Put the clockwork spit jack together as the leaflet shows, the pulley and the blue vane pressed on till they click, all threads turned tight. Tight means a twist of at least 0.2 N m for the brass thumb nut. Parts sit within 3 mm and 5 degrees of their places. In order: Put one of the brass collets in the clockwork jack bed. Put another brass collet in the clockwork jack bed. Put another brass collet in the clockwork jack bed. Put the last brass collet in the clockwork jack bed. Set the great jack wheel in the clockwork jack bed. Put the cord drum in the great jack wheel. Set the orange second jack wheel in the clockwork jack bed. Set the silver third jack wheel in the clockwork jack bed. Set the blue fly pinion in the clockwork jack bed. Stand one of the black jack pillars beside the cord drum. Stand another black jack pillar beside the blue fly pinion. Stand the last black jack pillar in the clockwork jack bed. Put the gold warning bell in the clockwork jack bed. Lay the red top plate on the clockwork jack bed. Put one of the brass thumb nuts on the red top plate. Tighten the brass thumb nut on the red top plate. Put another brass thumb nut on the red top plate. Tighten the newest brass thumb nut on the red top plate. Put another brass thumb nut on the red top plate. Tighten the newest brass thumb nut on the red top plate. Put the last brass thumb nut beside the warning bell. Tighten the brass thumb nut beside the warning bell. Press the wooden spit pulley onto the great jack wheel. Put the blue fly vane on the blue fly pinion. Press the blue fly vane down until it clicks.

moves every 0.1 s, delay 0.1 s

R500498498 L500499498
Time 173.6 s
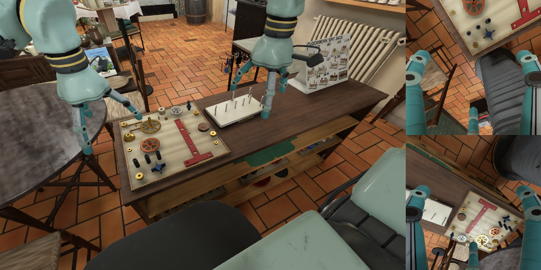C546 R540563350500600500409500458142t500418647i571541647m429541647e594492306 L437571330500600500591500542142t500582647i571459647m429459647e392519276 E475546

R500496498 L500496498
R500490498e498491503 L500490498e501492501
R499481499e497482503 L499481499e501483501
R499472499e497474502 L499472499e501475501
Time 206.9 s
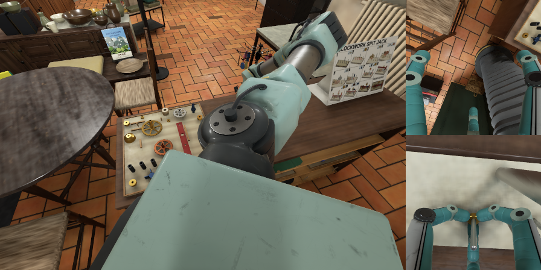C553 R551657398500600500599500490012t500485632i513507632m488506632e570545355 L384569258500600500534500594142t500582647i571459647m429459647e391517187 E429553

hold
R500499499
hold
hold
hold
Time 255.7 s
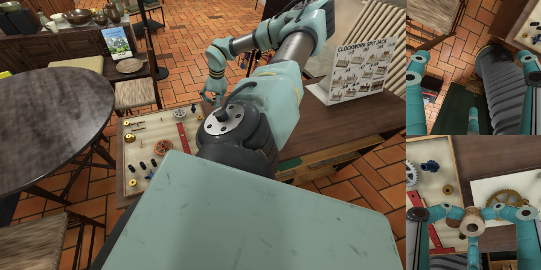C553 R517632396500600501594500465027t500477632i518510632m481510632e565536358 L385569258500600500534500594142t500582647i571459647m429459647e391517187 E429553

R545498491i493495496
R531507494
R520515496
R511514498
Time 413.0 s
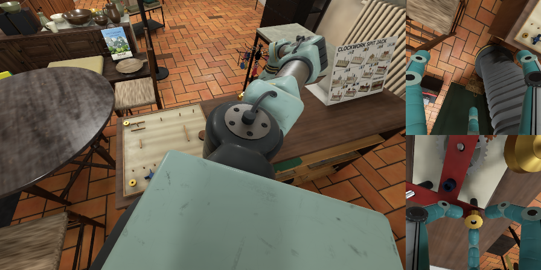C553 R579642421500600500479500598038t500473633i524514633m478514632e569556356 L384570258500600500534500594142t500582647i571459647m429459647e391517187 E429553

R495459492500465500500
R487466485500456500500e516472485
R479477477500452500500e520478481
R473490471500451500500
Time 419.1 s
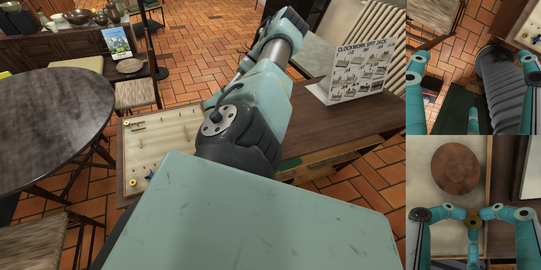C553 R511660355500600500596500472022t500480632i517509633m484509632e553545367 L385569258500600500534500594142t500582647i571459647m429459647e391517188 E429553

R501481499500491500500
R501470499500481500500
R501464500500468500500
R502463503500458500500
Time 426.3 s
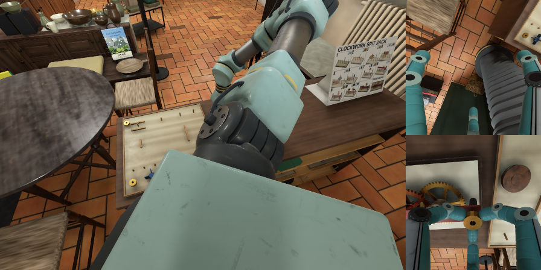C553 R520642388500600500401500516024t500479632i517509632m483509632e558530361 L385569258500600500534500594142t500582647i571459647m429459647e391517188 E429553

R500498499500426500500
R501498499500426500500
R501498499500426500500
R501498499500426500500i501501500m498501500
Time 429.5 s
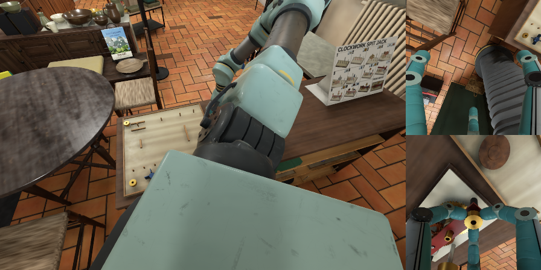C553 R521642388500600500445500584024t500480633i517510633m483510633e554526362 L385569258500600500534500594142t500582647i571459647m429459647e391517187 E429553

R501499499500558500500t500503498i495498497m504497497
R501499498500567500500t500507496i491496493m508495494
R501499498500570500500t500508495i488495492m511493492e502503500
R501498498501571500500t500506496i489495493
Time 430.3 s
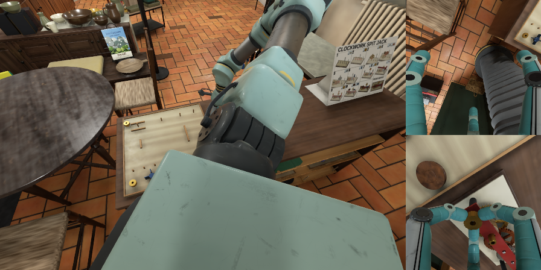C553 R521642388500600500577500564020t500482631i516507632m485510632e555526362 L385570257500600500534500594142t500582647i571459647m429459647e391517187 E429553

R500498498500571500500
R500498498500572500500
R500498498500572500500
R500498498500571500500e502504500
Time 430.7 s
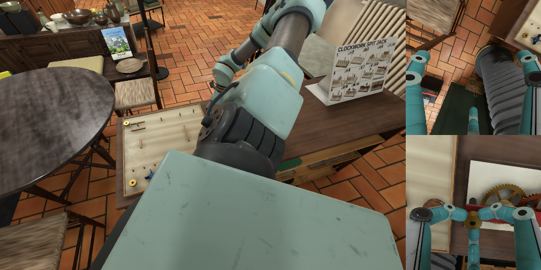C553 R521642388500600500599500484020t500482631i516507632m485510632e555527362 L385570257500600500534500594142t500582647i571459647m429459647e391517187 E429553

R500498498500571500500
R500498498500571500500
R500498499500571500500
R500498499500571500500e502504500
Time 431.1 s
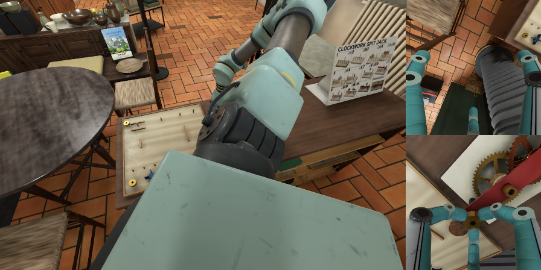C553 R521642387500600499552500415020t500481631i516507632m485510632e556528362 L384569258500600500534500594142t500582647i571459647m429459647e391517187 E429553

R500498499500571500500
R500498499500571500500
R500498499500572499500
R500498499500572499500i489497493e503505500
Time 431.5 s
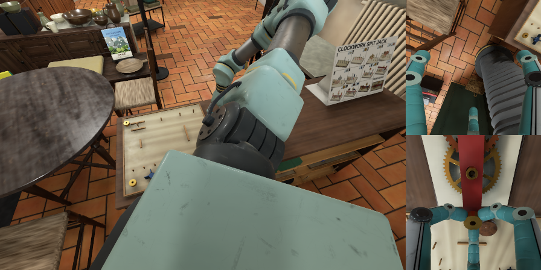C553 R521642387500600499470499404020t500481631i516507632m485510632e557528362 L384569258500600500534500594142t500582647i571459647m429459647e391517187 E429553

R500498500500571500500
R500498500501571500500
R500498500500571500500
R500498500500571500500
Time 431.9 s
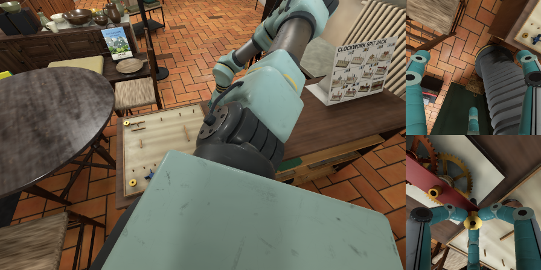C553 R521642387500600500409500460020t500481631i516507632m485510632e558529361 L385570258500600500534500594142t500582647i571459647m429459647e391517188 E429553

R501498500500568500500
R501498500500548500500
R501498499500525500500
hold
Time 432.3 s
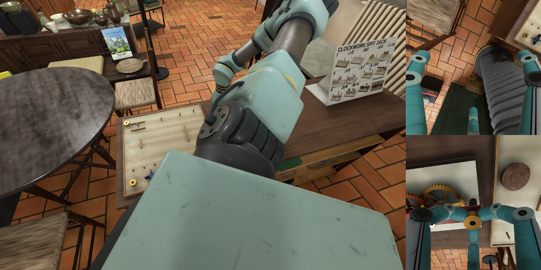C553 R520643388500600500407500536020t500481631i516507632m485510632e558530361 L385570258500600500534500594142t500582647i571459647m429459647e391517188 E429553

hold
Rt500503499i492500496m506496496
Rt500502499i494500497m505497497
R501497499500498500500t500501500i498500499m502499499
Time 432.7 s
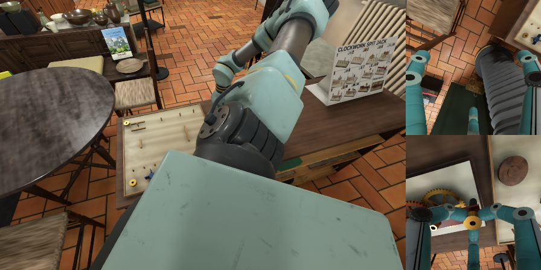C553 R520643387500600500409500542020t500481631i516508632m484510632e559530361 L385570258500600500534500594142t500582647i571459647m429459647e391517187 E429553

R501498499500492500500t500499500i500499500m499500500e501503500
R501498499500472500500t500498500i502500500m499501500
R501498499500450500500t500497499i502501499m498501499
R501498499500434500500t500497499i502501499m498502499
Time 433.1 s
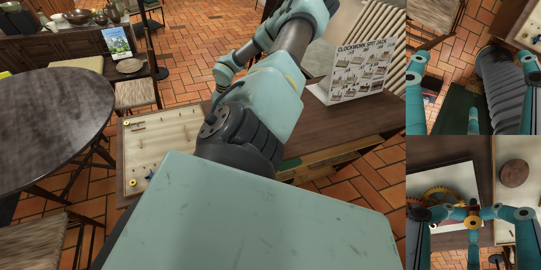C553 R521642388500600500405500532024t500480632i517509633m483510632e559530361 L385569258500600500534500594142t500582647i571459647m429459647e391517187 E429553

R500499499500428500500
R500499499500427500500t500499500m499501500e497500502
R500499499500426501500i501500500
R501498499500426501500t500500501i502501501m499500501
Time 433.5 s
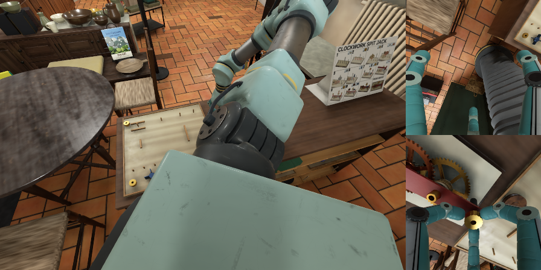C553 R521642388500600499412500453028t500477631i519510632m481512631e558529361 L385569258500600500534500594142t500582647i571459647m429459647e391517187 E429553

R501498498501426500500i501502501
R501498499501426500500m499500501
R500499498500426500500t500499501e497501502
R500499499500426500500m499500500
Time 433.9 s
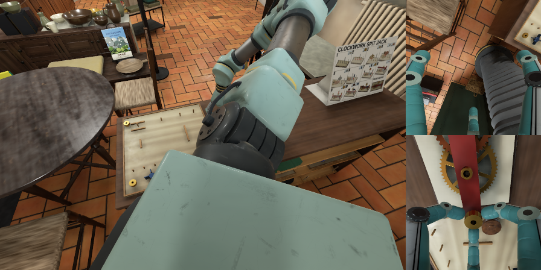C553 R521642388500600500481500402030t500477632i520511632m480512632e557528362 L385569258500600500534500594142t500582647i571459647m429459647e391517187 E429553

R500499499500427500500i501501500
R501498499500427500500
R501498498500426500500
R501498498500426500500e498501501
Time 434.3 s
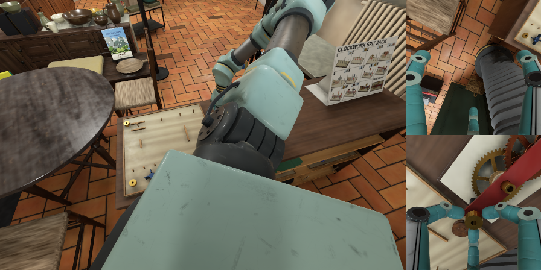C553 R520642388500600500564500423032t500476633i521512633m479512632e556528362 L385570258500600500534500594142t500582647i571459647m429459647e391517187 E429553

R501498499500426501500
R500499499500426501500
R501498499500426500500
R500499499500426500500
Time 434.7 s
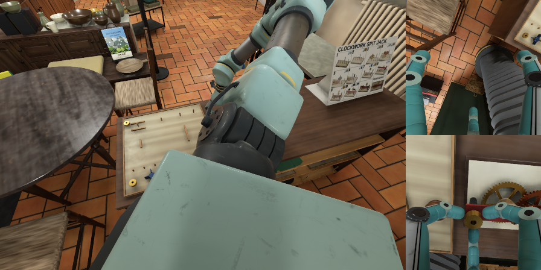C553 R521642388500600500600500501032t500476633i521512633m479512632e555527362 L385569258500600500534500594142t500582647i571459647m429459647e391517187 E429553

R500498499500426500500
R501499499500426500500e500502501
R501498499500426501500
R501498498500427501500
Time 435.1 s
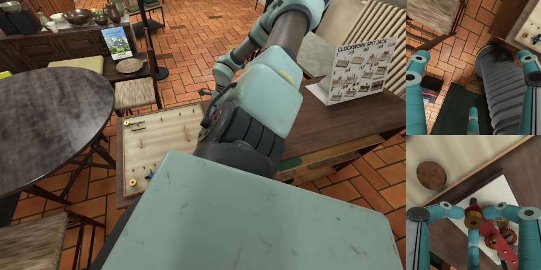C553 R521642388500600500562500578032t500476633i521512633m479512632e554526362 L385569258500600500534500594142t500582647i571459647m429459647e391517187 E429553

R501499498500427500500
R500499499501426500500
R500499499500430500500
R500498499500451500500
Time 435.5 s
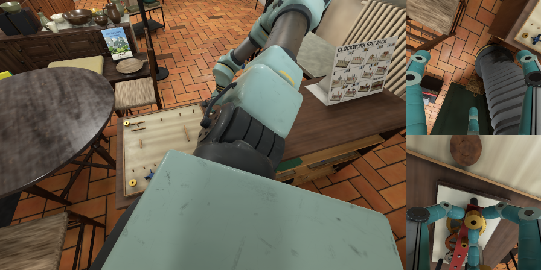C553 R521642388500600500479500598032t500476633i521512633m479512632e554526363 L385570258500600500534500594142t500582647i571459647m429459647e391517187 E429553

R501498499500474500500
hold
hold
hold
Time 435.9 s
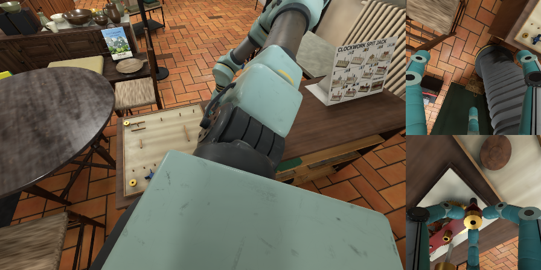C553 R521642388500600500440500580032t500476633i521512633m479512632e553526363 L385570258500600500534500594142t500582647i571459647m429459647e391517187 E429553

R500499499500502500500t500505500i496498500m503498500
R500499499500506500500m504498500
R500499499500515500500t500505500i496497500m504498500e502504500
R501498499500527500500t500499500i496497500m504498500
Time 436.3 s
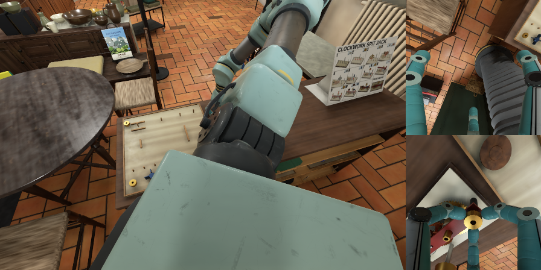C553 R521642388500600500441500581026t500479633i519511633m481511632e553526363 L385570258500600500534500594142t500582647i571459647m429459647e391517187 E429553

R500498499500544500500i496497500m504498500
R501498499500558500500t500501499i498500499m501499499
R501499499500567500500t500505498i494498496m505496496
R501499498500570500500t500508496i490496493m509494493e502503500
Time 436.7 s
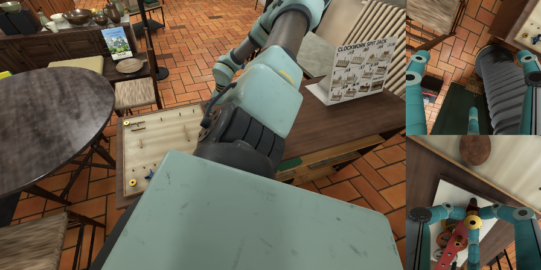C553 R520642388500600499483501599023t500479633i517508633m484510633e554526363 L385569258500600500534500594142t500582647i571459647m429459647e391517187 E429553

R501499498500571500500t500507496i489495493m510493493
R501498498500571500500
R501498498500571500500
R501498498500571500500i490496494e502503500
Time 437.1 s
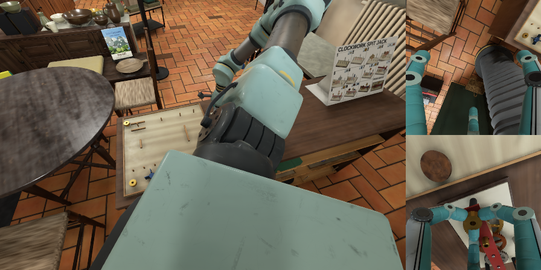C553 R521642388500600499562501578020t500482632i516507632m485510632e555527362 L385569258500600500534500594142t500582647i571459647m429459647e391517187 E429553

R501498498500571499500
R500498498500571499500
R500498498500572500500
R500498498501572500500e502504500
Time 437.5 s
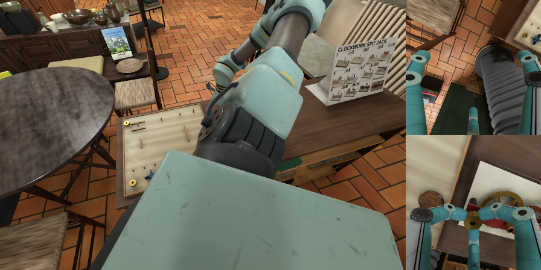C553 R521643388500600499600500505020t500482632i516507632m485510632e555527362 L385570258500600500534500594142t500582647i571459647m429459647e391517187 E429553

R500498498501571500500
R500498498500571500500
R500498498500571500500
R500498499500571500500
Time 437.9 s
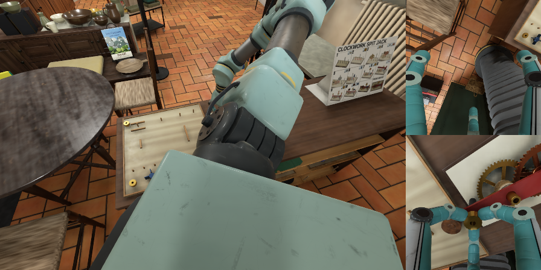C553 R521643388500600500569500428020t500482632i516507632m485510632e556528362 L385570258500600500534500594142t500582647i571459647m429459647e391517187 E429553

R500498499500571500500i489497494e502505500
R500498499500571500500
R500498499500572500500
R500498499500572500500
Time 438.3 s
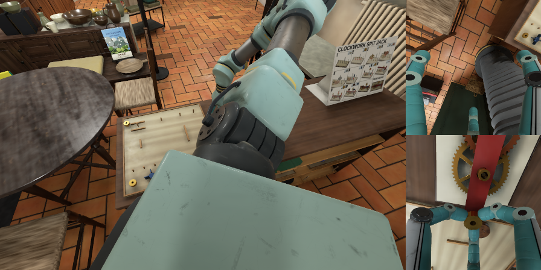C553 R521643388500600500491500400020t500482632i516507632m485510632e557528362 L384569258500600500534500594142t500582647i571459647m429459647e391517187 E429553

R500498499500571500500e502504500
R500498499500571500500
R500498499500571500500
R500498499500571500500
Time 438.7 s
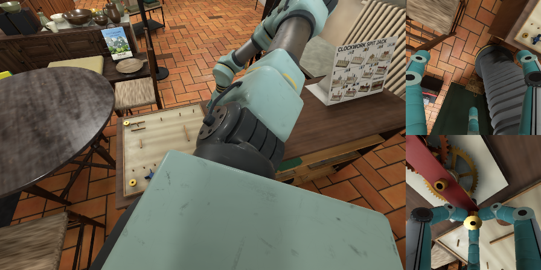C553 R521643387500600500419500441020t500482632i516507632m485510632e558529361 L384569258500600500534500594142t500582647i571459647m429459647e391517187 E429553

R500498500500571500500e502504500
R500498500500568500500
R501498500500548500500
R501498499500525500500
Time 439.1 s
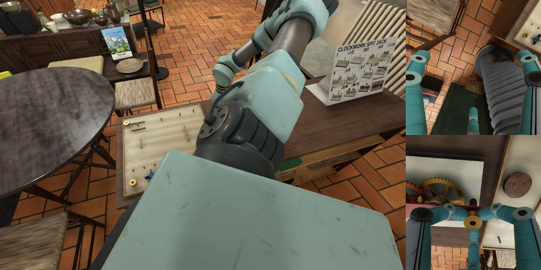C553 R520643388500600500402500522020t500482632i516507632m485510632e558530361 L385569258500600500534500594142t500582647i571459647m429459647e391517188 E429553

hold
hold
hold
R501498499500498500500t500504497i492498495m507496495
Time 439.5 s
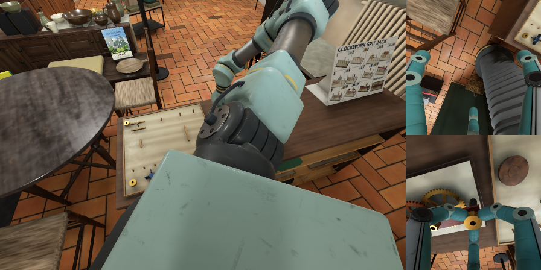C553 R520643387500600500409500542020t500482632i516507632m485510632e559530361 L385569258500600500534500594142t500582647i571459647m429459647e391517187 E429553

R501498499500492500500t500501499i497499499m503498499
R501498499500472500500t500499500i501500500m499500500
R501498499500450500500t500498500i502501500m498501500e499501501
R501498499500434500500t500497500i503501500m498502500
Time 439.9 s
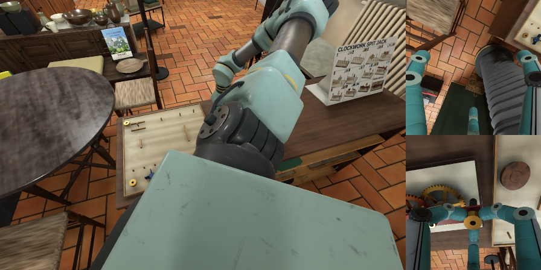C553 R521643388500600500403500525023t500480632i517508633m483510633e558530361 L385569258500600500534500594142t500582647i571459647m429459647e391517188 E429553

R500498499500428500500t500497500i503501500m498502500
R500499499500426500500t500498500m498502500
R500499499500426500500
R500499499500426500500i501502500m499500500
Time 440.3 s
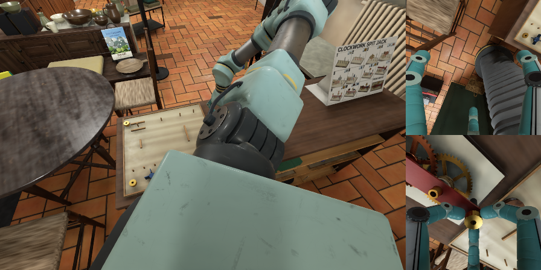C553 R520643388500600500418500443029t500477632i520509633m481512633e558529361 L385570258500600500534500594142t500582647i571459647m429459647e391517187 E429553

R501498498500426500500m499500500e498500501
R501498498500426500500t500499501
R501498499500426501500i500501500
R501499499500426501500i500501500
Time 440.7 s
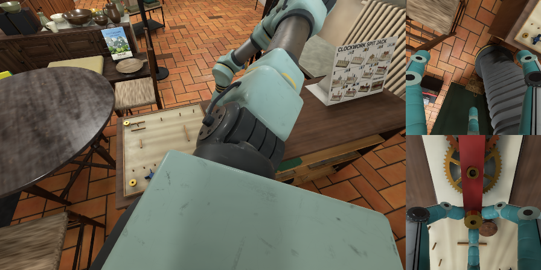C553 R521642388500600500492500400031t500476632i521511633m480512633e557528362 L385570258500600500534500594142t500582647i571459647m429459647e391517187 E429553

R501499499500427501500
R500498499501427500500
R500498499501426500500e499501501
R501498499500426500500
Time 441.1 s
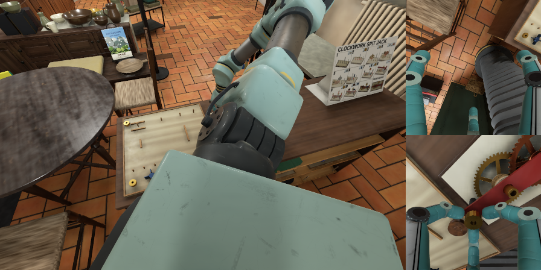C553 R520642388500600500572500430032t500476633i521512633m480512633e555527362 L385569258500600500534500594142t500582647i571459647m429459647e391517187 E429553

R501499498500426500500
R501499498500426500500
R500499499500426500500
R500498499500426500500
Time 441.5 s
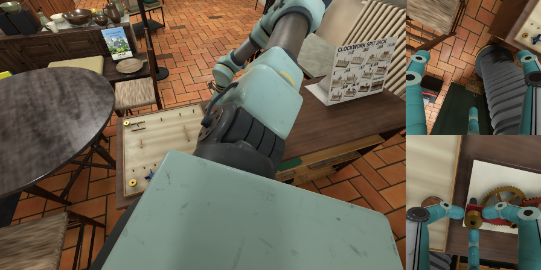C553 R521643388500600500599500512032t500476633i521512633m480512633e555527362 L385570258500600500534500594142t500582647i571459647m429459647e391517187 E429553

R500498499500426500500e499501501
R501498499500426500500
R501498499500426501500
R501499499500427500500
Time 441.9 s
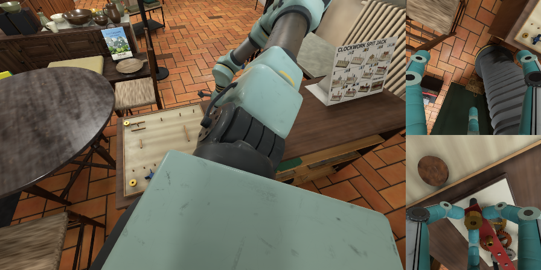C553 R520643388500600500553500585032t500476633i521512633m480512633e554527363 L385570258500600500534500594142t500582647i571459647m429459647e391517187 E429553

R501499499500427500500
R500499499500426500500e499502501
R500498498500430500500
R500498499500451500500
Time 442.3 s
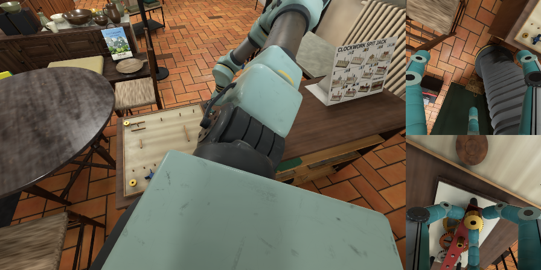C553 R521643388500600500469500595032t500476633i521512633m480512633e554526363 L385570258500600500534500594142t500582647i571459647m429459647e391517187 E429553

R501498498500474500500
hold
hold
hold
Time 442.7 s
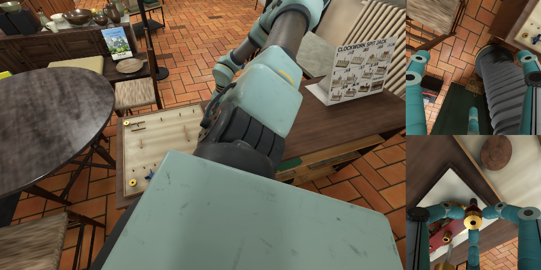C553 R520643388500600500440500580032t500476633i521512633m480512633e554526363 L385570258500600500534500594142t500582647i571459647m429459647e391517187 E429553

R501499499500502500500t500505500i496498500m503497500
R501499499500506500500m504497500
R501499499500515500500t500505500i495497500m504497500
R500498499500527500500t500501500i495497500m504498500
R500498499500544500500t500499499i499500499m501500499
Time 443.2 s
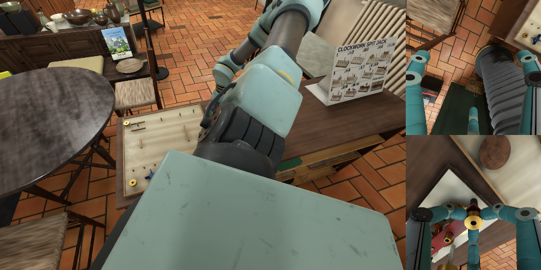C553 R521643388500600500445500584024t500480633i517510633m483510633e554526363 L385570258500600500534500594142t500582647i571459647m429459647e391517187 E429553

R501498499500558500500t500502498i495498497m504497497
R501499499500567500500t500506496i491496494m508495494e502504500
R501499499500570500500t500507496i489494493m511493493
R501498498500571500500
